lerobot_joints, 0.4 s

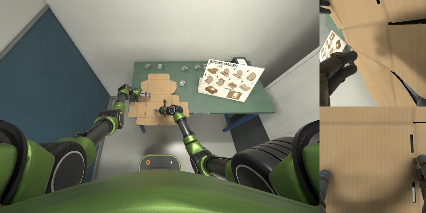R joints -18 0 84 39 -54 75, 541 -37 20, 50 1 -86, 9 -100 4, 126, tips 0 -76 145, 12 74 147, -12 74 147. L joints 5 32 36 31 -47 -127, 675 106 44, 13 -86 -49, 50 49 -71, 51, tips 0 37 146, 12 -31 147, -12 -31 147. Torso joints 746. Base. Head 0 62. Camera 96 -1 913, 47 0 -88, 0 -100 0
{"right_j1.pos": -17.6, "right_j2.pos": -0.3, "right_j3.pos": 83.7, "right_j4.pos": 39.4, "right_j5.pos": -54.2, "right_j6.pos": 75.5, "right_grip.pos": 100, "right_thumb_x.pos": 0.0, "right_thumb_y.pos": -75.6, "right_thumb_z.pos": 145.2, "right_index_x.pos": 11.5, "right_index_y.pos": 73.8, "right_index_z.pos": 146.8, "right_middle_x.pos": -11.5, "right_middle_y.pos": 73.9, "right_middle_z.pos": 146.6, "left_j1.pos": 4.7, "left_j2.pos": 31.8, "left_j3.pos": 35.8, "left_j4.pos": 31.4, "left_j5.pos": -46.9, "left_j6.pos": -126.8, "left_grip.pos": 41, "left_thumb_x.pos": 0.0, "left_thumb_y.pos": 37.0, "left_thumb_z.pos": 145.9, "left_index_x.pos": 11.5, "left_index_y.pos": -31.4, "left_index_z.pos": 146.6, "left_middle_x.pos": -11.5, "left_middle_y.pos": -31.4, "left_middle_z.pos": 146.6, "t1.pos": 746.1, "forward.pos": 0.0, "left.pos": 0.0, "turn_left.pos": 0.0, "pan.pos": 0.0, "tilt.pos": 62.0}

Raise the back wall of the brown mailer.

{"right_j1.pos": -18.2, "right_j2.pos": 0.1, "right_j3.pos": 82.1, "right_j4.pos": 38.2, "right_j5.pos": -53.4, "right_j6.pos": 76.0, "right_grip.pos": 100, "right_thumb_x.pos": 0.0, "right_thumb_y.pos": -75.1, "right_thumb_z.pos": 145.5, "right_index_x.pos": 11.5, "right_index_y.pos": 73.9, "right_index_z.pos": 146.7, "right_middle_x.pos": -11.5, "right_middle_y.pos": 74.2, "right_middle_z.pos": 146.9, "left_j1.pos": 6.1, "left_j2.pos": 19.9, "left_j3.pos": 60.4, "left_j4.pos": 32.1, "left_j5.pos": -57.1, "left_j6.pos": -128.4, "left_grip.pos": 31, "left_thumb_x.pos": 0.0, "left_thumb_y.pos": 32.7, "left_thumb_z.pos": 145.0, "left_index_x.pos": 11.5, "left_index_y.pos": -29.2, "left_index_z.pos": 146.0, "left_middle_x.pos": -11.5, "left_middle_y.pos": -29.2, "left_middle_z.pos": 146.0, "t1.pos": 745.1, "forward.pos": 0.1, "left.pos": 0.2, "turn_left.pos": 0.0, "pan.pos": 0.0, "tilt.pos": 62.0}
